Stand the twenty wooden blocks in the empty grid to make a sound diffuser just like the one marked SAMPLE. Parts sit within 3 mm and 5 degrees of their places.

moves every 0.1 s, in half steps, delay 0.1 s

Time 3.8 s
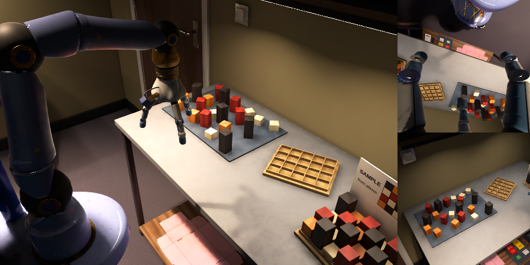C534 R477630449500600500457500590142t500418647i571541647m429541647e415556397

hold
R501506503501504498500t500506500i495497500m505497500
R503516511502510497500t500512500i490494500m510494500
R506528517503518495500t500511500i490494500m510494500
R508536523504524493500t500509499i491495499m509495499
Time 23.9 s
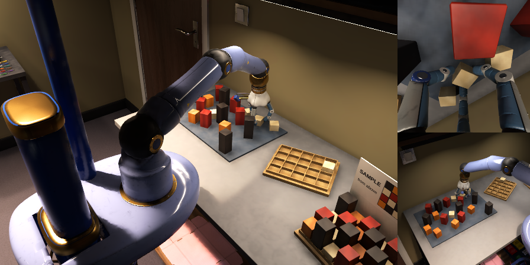C534 R558696559507599512553486584041t500472646i525514646m474514646e510604490

Rt500507497
R500496500
R500476500
R501450498
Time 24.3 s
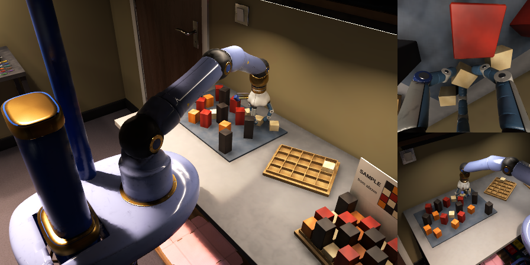C534 R558695559507599512553486584036t500476645i524511646m475512646e510604490

R506430490t500506498m514495495
R514426478500498500500i485495494
R533450452
R551480425
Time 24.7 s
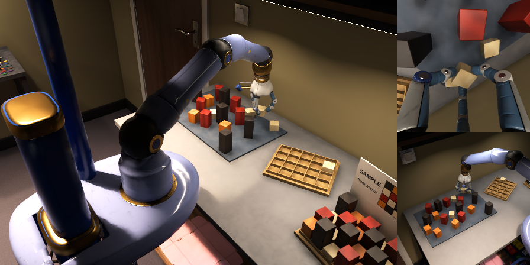C534 R560682557508599512552485584036t500476645i524511646m475512646e510595487

R560496412499498502500
R560498412
R559500413
R559500413498498499500
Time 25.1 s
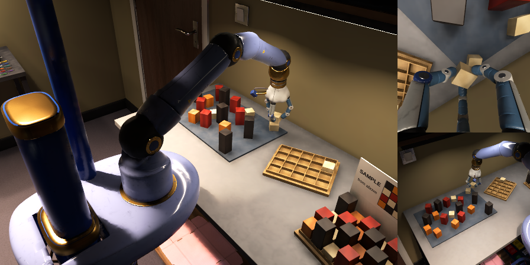C534 R572680540507599512551486585036t500476645i524512646m475512646e516588477

R560500412
R559500413499498502500
R558500415
R559500413
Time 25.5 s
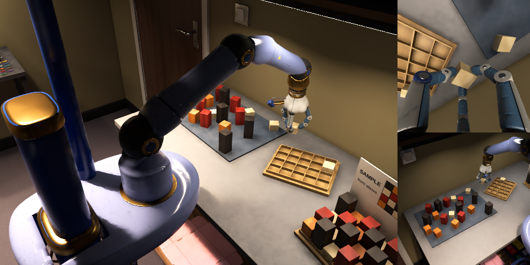C534 R587680518507599512550486586036t500476645i524512646m475512646e523585467

R559500413498498499500
R556502416
R551504425
R544508437499498502500
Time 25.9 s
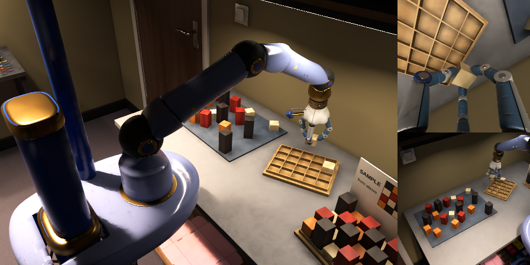C534 R600680500507599512549486586036t500476645i524512646m475512646e529587457

R527520460
R513528482
R504520493i485496494m515496494
hold
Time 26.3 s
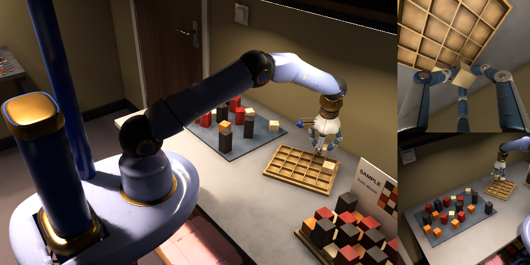C534 R605685492506599511548487587036t500476645i524512646m475512646e534592452

hold
hold
hold
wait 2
R499510502500498500500
